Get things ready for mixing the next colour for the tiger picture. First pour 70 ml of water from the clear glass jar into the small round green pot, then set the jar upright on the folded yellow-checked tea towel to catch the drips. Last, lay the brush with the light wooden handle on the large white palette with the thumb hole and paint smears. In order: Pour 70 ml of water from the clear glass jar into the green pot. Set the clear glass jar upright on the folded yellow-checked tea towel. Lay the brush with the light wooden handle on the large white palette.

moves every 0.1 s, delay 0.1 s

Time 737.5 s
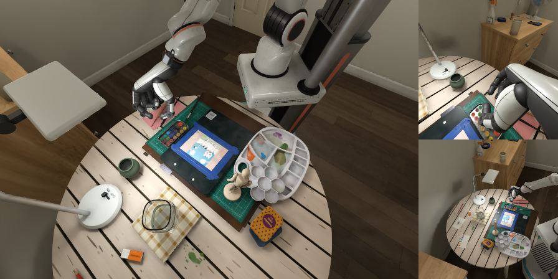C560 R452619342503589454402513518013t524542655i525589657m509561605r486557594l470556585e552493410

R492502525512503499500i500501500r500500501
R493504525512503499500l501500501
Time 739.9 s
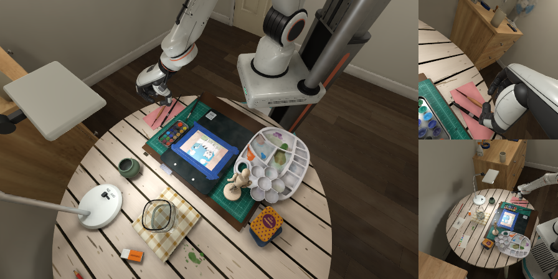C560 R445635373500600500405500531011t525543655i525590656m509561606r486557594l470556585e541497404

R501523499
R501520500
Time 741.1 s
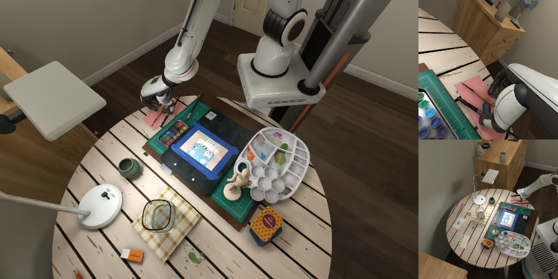C560 R445647373500600500405500531011t525543655i525590656m509561606r486557594l470556585e532501399

R500499501
hold
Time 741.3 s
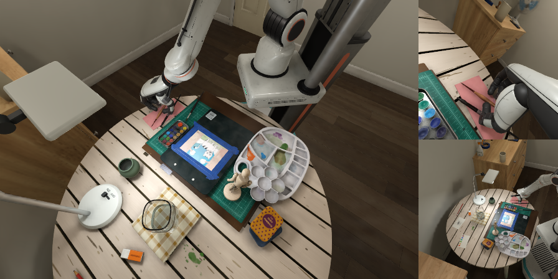C560 R445647373500600500405500531011t525543655i525590656m509561606r486557594l470556585e532501399

hold
Rt500506500i500496501
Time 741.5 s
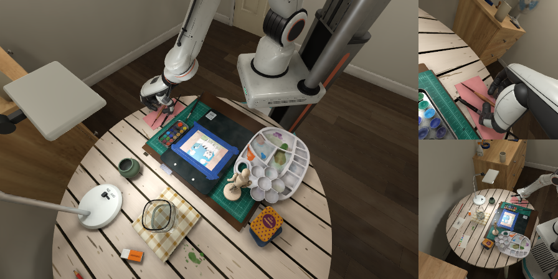C560 R445647373500600500405500531011t525543655i525590656m509561606r486557594l470556585e532501399

hold
Ri500495500
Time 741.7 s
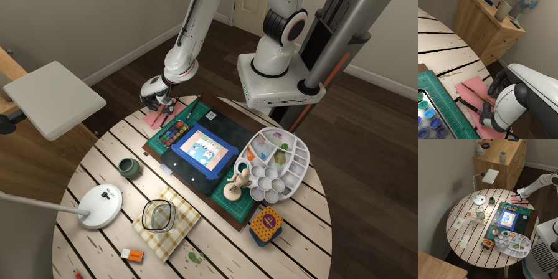C560 R445647373500600500405500531007t525546655i525588657m509561606r486557594l470556585e532501399

Rt500502500i501494500
Rt500502500i501494500
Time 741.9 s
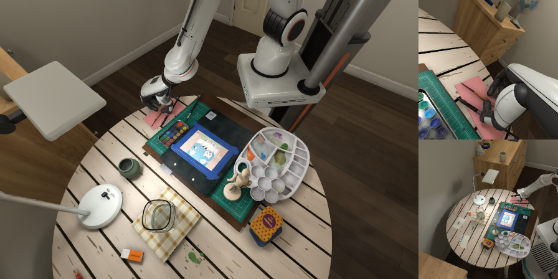C560 R445647373500600500405500531003t525549655i525585657m509561606r486557594l470556585e532501399

Rt500502500i501494500
Rt499503500i500494500
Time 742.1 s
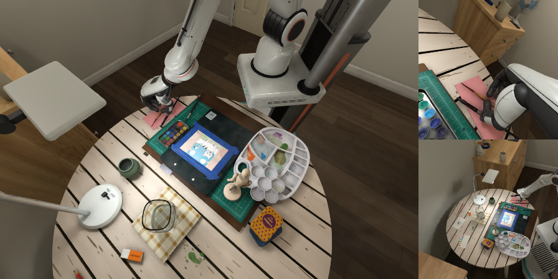C560 R445647373500600500405500531000t525550655i526581657m509561606r486557594l470556585e532501399

Rt499504500i500494500
Rt500504499i500495499
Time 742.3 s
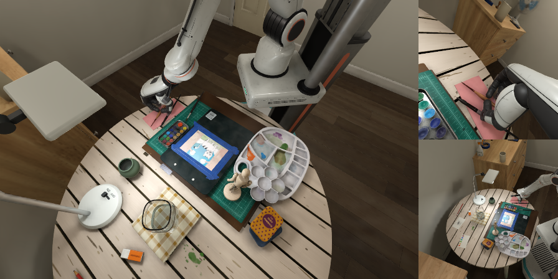C560 R445647373500600500405500531000t524552655i526578658m509561606r486557594l470556585e532501399

Rt501501499i501498498m500501499r500500499
Rt501503497i501496496m500500496r500500496l500500497
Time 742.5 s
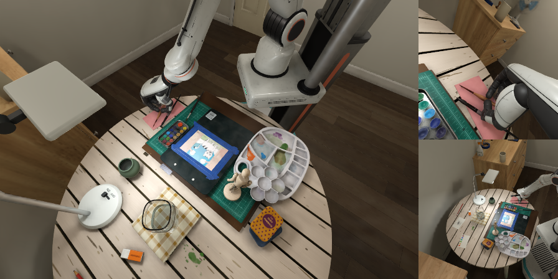C560 R445647373500600500405500531000t524552656i526577658m509561606r486557594l470556585e532501399

Ri501496497m500499495
Rt501505498i500495498m500500495r500500496l501500496
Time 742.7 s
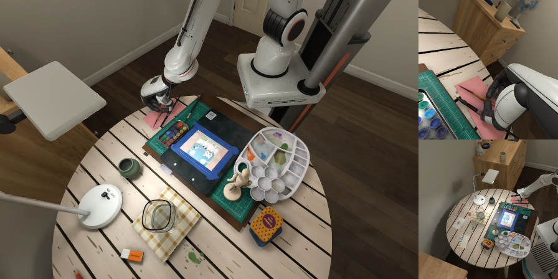C560 R445647373500600500405500531000t524551655i527577657m509562603r486557592l470556583e532501399

Ri500496499m500500495r500500496l501501496
hold
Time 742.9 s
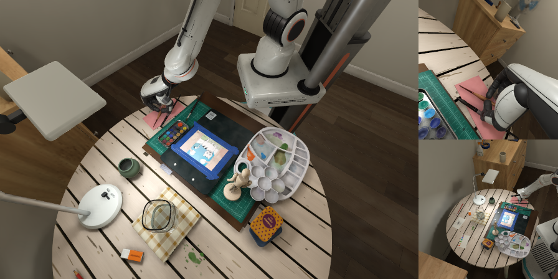C560 R445647373500600500405500531000t524551655i526577657m509562600r486557589l470556581e532501399

Ri501496498m500500496r500501496l500501497
Rm500500496r500501496l500501497
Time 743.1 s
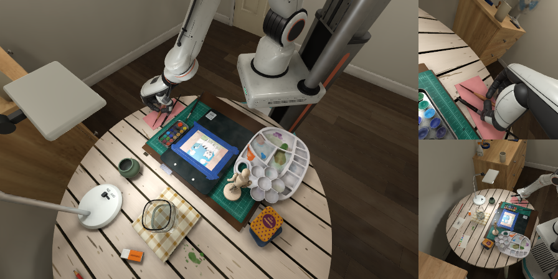C560 R445647373500600500405500531000t524551655i526577657m509561597r486557587l470557578e532501399

R500497501
R501493501m500501497r499501497l500501497
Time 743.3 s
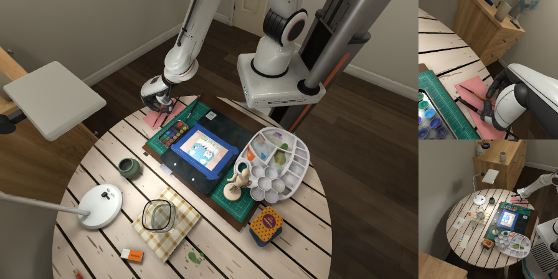C560 R445647373500600500405500531000t524551655i526577657m509562594r486558584l470558576e532501399

R501490501
R501489501m500501498r499502498
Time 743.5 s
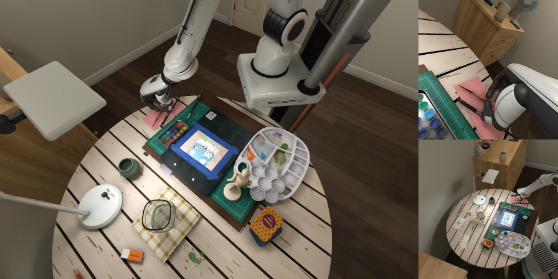C560 R445645373500600500405500531000t524551655i526577657m509562593r486558583l469558575e533501400

R502487500
R504483499
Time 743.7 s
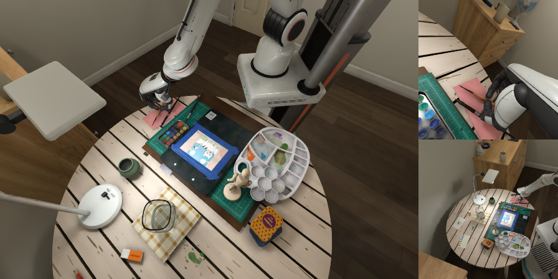C560 R445643373500600500405500531000t524551655i526577657m509563592r486559582l469558574e535500401

R510476496500499500500
R518468492500497500500
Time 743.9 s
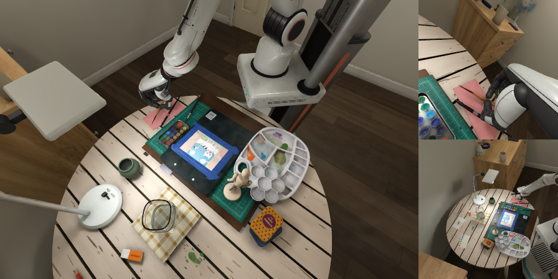C560 R446639372500600500405500531000t524551655i526577657m509563591r485560581l469558574e537498402

R526463487500496500500
R532464485500496499500
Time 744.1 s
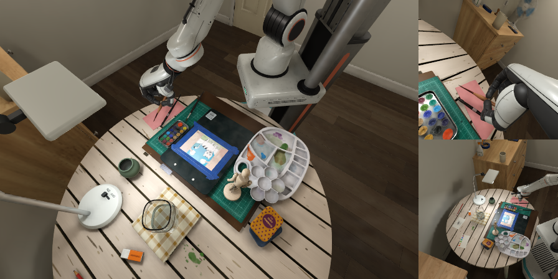C560 R450631370499600500404499528000t524551655i526577657m509563591r485560581l469558574e544495405

R537472482500495499500
R543484479500493499500
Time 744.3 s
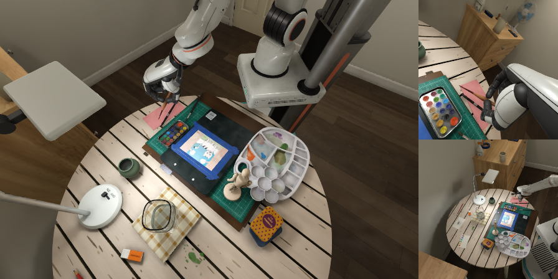C560 R457624366499600500403499525000t524551655i526577657m509563591r485560581l469558574e552493409

R547494477500492498500
R547499477500493498500
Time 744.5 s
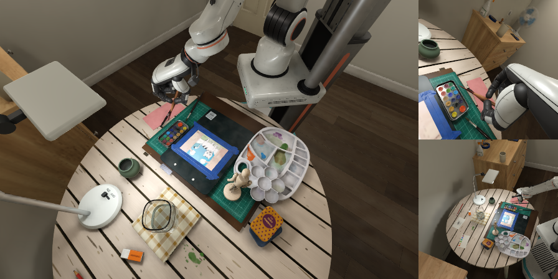C560 R467621361498600500402498520000t524551655i526577657m509563591r485560581l469558574e559491412

R547501477500493498500
R548501476500493498500
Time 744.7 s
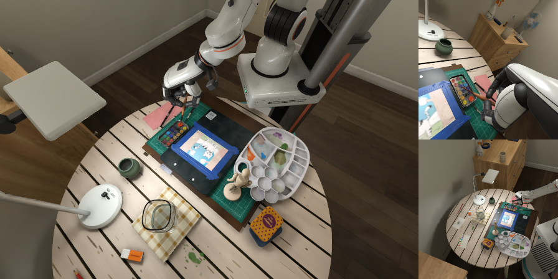C560 R478621356498600500401498515000t524551655i526577657m509563591r485560581l469558574e564491415

R547500476500493498500
R547500477499492498500
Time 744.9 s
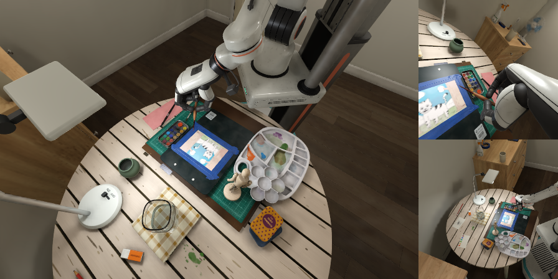C560 R488621351498600501401498510000t524551655i526577657m509563591r485560581l469558574e566491417

R548501476499492498500
R547501477500493498500
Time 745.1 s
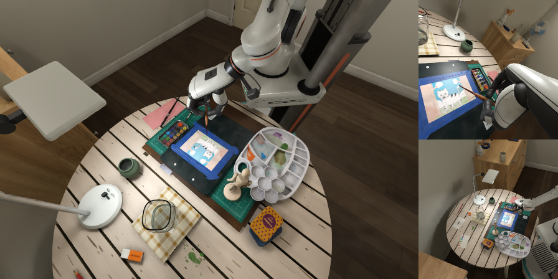C560 R499621346498600500400498504000t524551655i526577657m509563591r485560581l469558574e568491419

R547501477500493498500
R548500476499492498500
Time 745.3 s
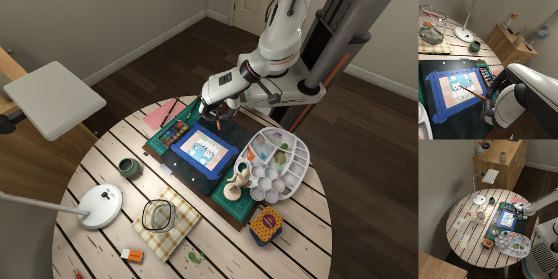C560 R509621340498600501400498499000t524551655i526577657m509563591r485560581l469558574e569491420

R548500476500492498500
R547501476500493498500
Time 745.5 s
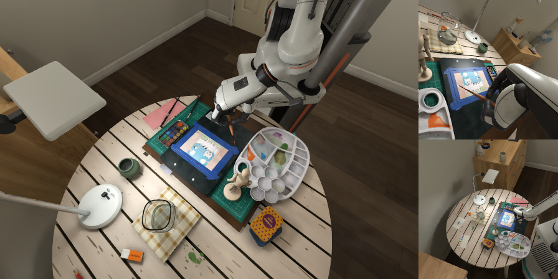C560 R519621335498600500400498493000t524551655i526577657m509563591r485560581l469558574e569491420

R547501476500493497500
R546500477500493497500
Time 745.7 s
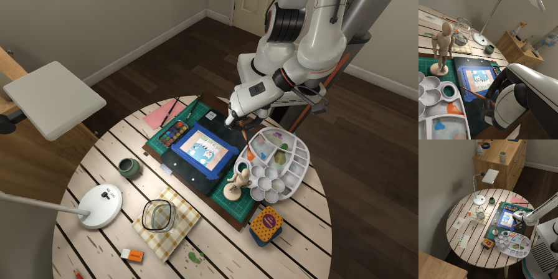C560 R530621330498600500401498489000t524551655i526577657m509563591r485560581l469558574e568491418

R545503477499492498500
R545509477499493498500
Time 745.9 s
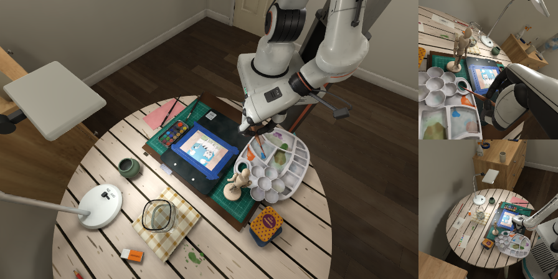C560 R540621325498600500401498483000t524551655i526577657m509563591r485560581l469558574e569491415

R543518478500493498500
R537526482500494498500
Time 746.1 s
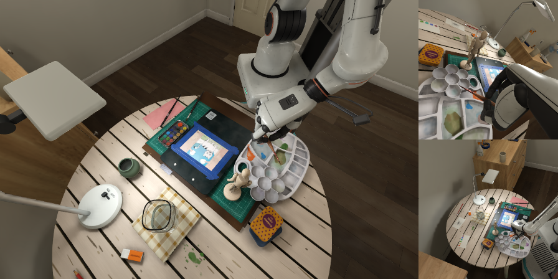C560 R550624320498600500402499478000t524551655i526577657m509563591r485560581l469558574e570491410

R530527485499495498500
R521522489499497499500
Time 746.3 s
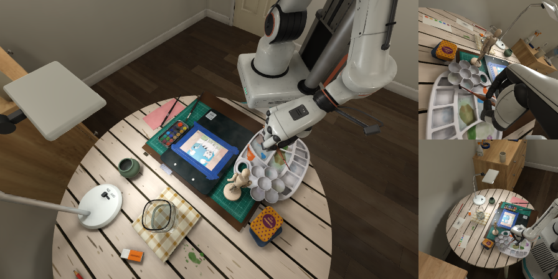C560 R558630316499600501403499474000t524551655i526577657m509563591r485560581l469558574e572493402

R512513494499498499500
R505505498
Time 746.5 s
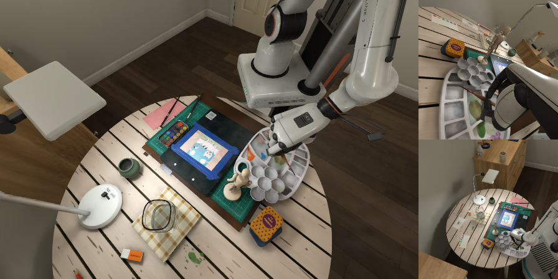C560 R562635314499600500404499473000t524551655i526577657m509563591r485560581l469558574e575494396

hold
hold
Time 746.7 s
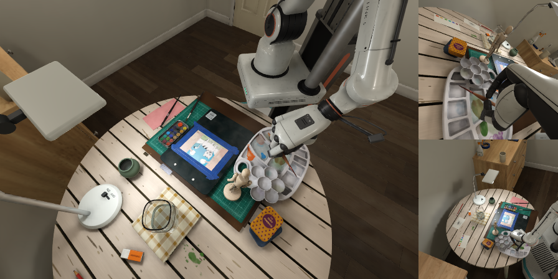C560 R563635313499600500404499472000t524551655i526577657m509563591r485560581l469558574e575495395

hold
hold
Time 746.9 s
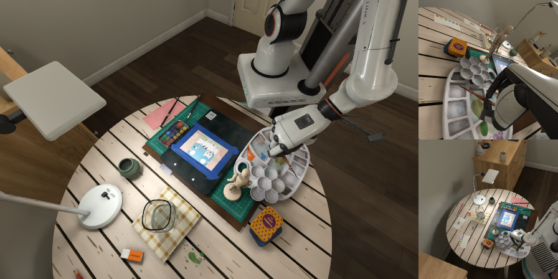C560 R563635313500600500404500472000t524551655i526577657m509563591r485560581l469558574e575494395

hold
R499500500
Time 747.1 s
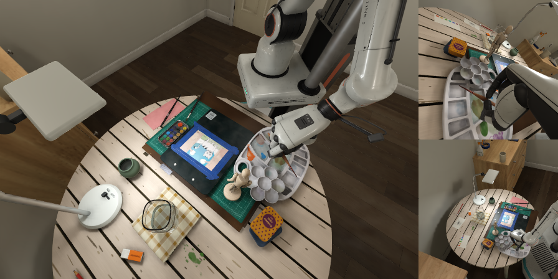C560 R563635313500600500404500472000t524551655i526577657m509563591r485560581l469558574e575494395

hold
hold
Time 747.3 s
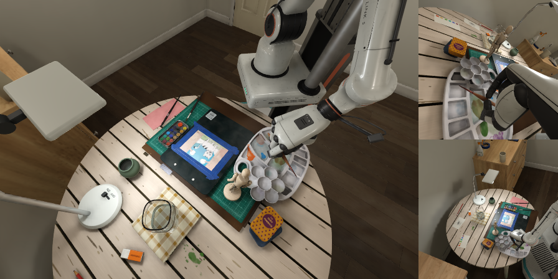C560 R562635313500600500404500472000t524551655i526577657m509563591r485560581l469558574e575494395

hold
R499506501
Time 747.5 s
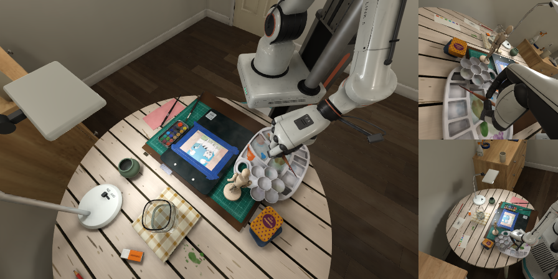C560 R562635313500600500404500472000t524551655i526577657m509563591r485560581l469558574e575495395

R499513501
R499514501
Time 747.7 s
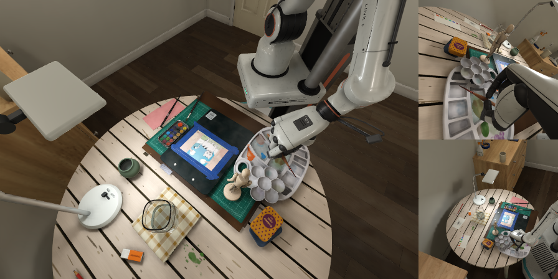C560 R562637313500600500404500472000t524551655i526577657m509563591r485560581l469558574e575495394

R500511501
R500508501
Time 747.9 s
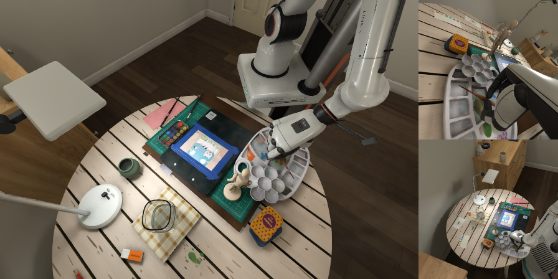C560 R562640313500600500404500472000t524551655i526577657m509563591r485560581l469558574e576496391

R500506501
R499503501
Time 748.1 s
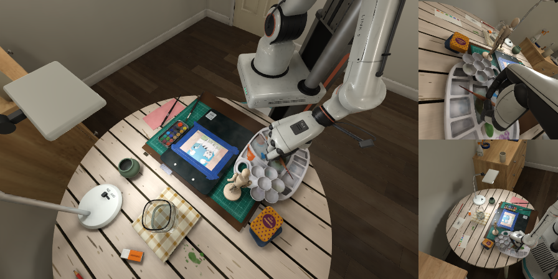C560 R562642313500600500404500472000t524551655i526577657m509563591r485560581l469558574e577496390

hold
hold
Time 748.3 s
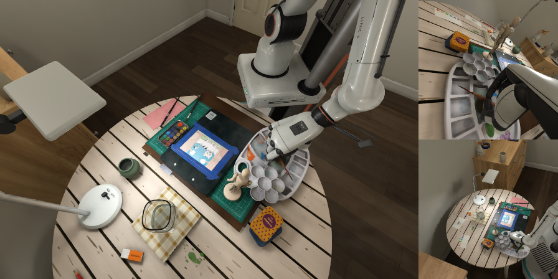C560 R562643313500600500404500472000t524551655i526577657m509563591r485560581l469558574e577497389

hold
Rt501503499i500498499
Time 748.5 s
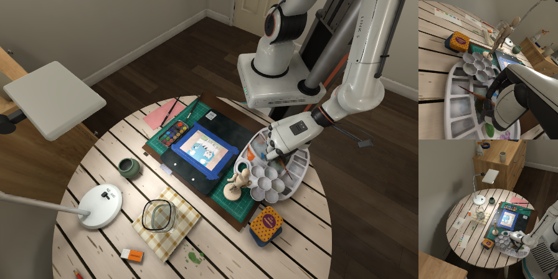C560 R562643313500600500404500472000t524551655i526577657m509563591r485560581l469558574e577497389

Rt500501500i500499500
Rt500499500i500501500
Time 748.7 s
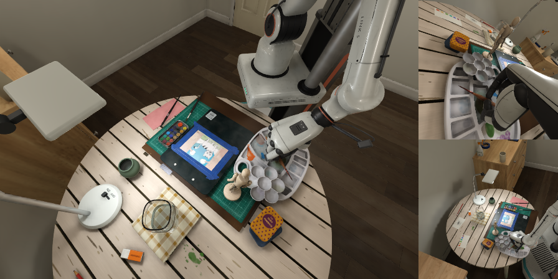C560 R562643313500600500404500472000t524551655i526577657m509563591r485560581l469558574e577497389

Rt500498500i500502500
Rt500497500i500503500
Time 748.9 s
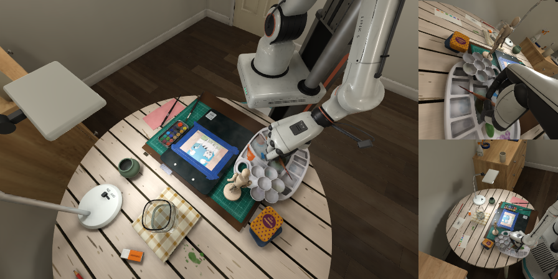C560 R562643313500600500404500472000t524551655i526577657m509563591r485560581l469558574e577497389

Rt500494500i499509500m500499505r500498503l501498503
Rt500494499i498510499m500500508r500498506l500498505
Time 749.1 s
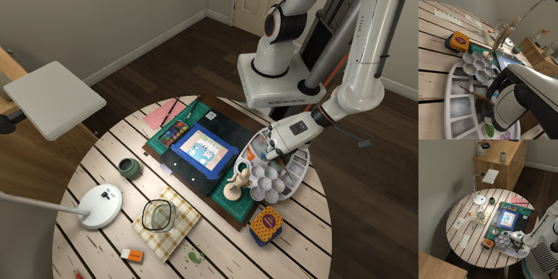C560 R562643313500600500404500472001t524549655i526580657m509563591r485559582l469558574e577497389

Rt500497499i499507499m500500509
Rm500500508
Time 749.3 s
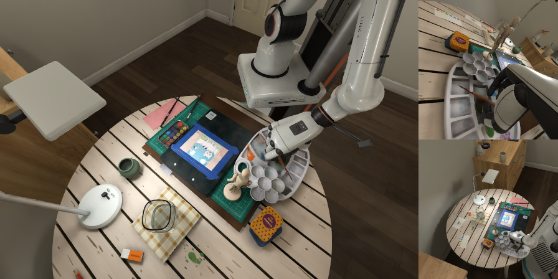C560 R562643313500600500404500472009t524544655i525587657m509562598r486558586l469556578e577497389

Rm500499505r500500503l501500502
R500497500m500500503l501500502
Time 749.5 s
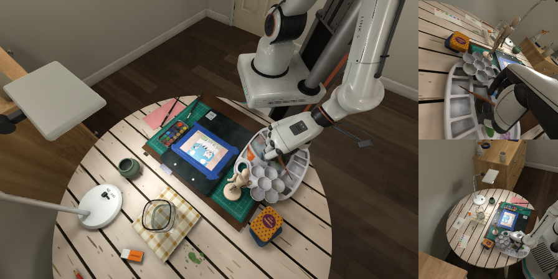C560 R562643313500600500404500472010t524544654i525589657m509562603r486558587l469556579e577497389

R500492500m500500502r500500503l501500502
R500486501r500500503l501500502
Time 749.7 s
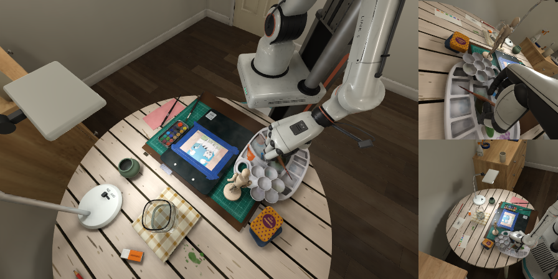C560 R562642313500600500404500472009t524544654i525589657m509562604r486558589l469556580e577497389

R499481501r500500503l501500502
R497474503t500494500i499506500r500500503l500500502
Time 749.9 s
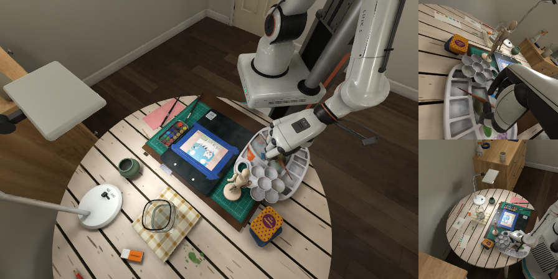C560 R562639313500600500404500472009t524544654i525589657m509561605r486557591l469556582e576496392

R494467506t499488502i498511500l500500502
R491463508t498485507i497514506l501499502
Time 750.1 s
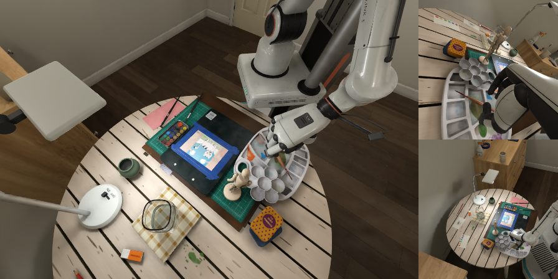C560 R562632314500600499404500472015t524541654i525592657m509562605r486557593l469556583e575494396

R490464509t496486514i497516517
R491469508501500500500t498486518i498515519
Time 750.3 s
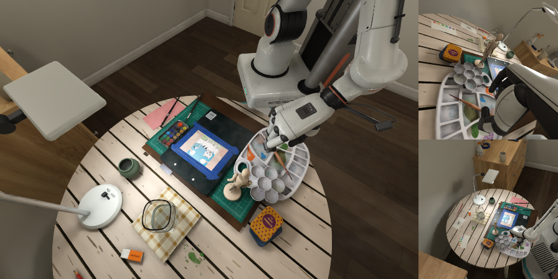C560 R560624316500600499404500472030t522531660i522603662m509562605r486557594l470555584e572492404

R492476506t502485513i500511511
R495486504t502485506i501515504
